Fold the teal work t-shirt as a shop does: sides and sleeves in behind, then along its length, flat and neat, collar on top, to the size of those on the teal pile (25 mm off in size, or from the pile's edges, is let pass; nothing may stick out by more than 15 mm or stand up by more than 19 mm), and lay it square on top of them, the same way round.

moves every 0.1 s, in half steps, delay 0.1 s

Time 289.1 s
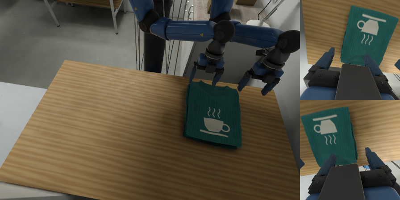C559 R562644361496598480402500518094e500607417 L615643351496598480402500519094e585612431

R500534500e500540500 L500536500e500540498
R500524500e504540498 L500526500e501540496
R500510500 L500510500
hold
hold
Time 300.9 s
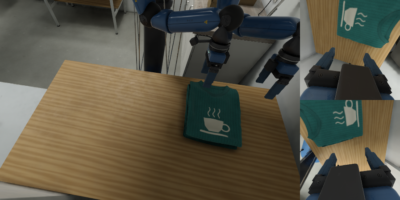C559 R559627354495596473482473406092e501596415 L616627343495596473518527594092e587601425

hold
hold
hold
hold
hold
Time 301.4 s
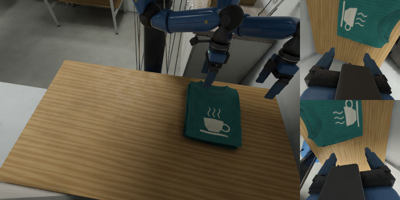C559 R559627354495596473482473406092e501596415 L616627343495596473518527594092e587601425

done
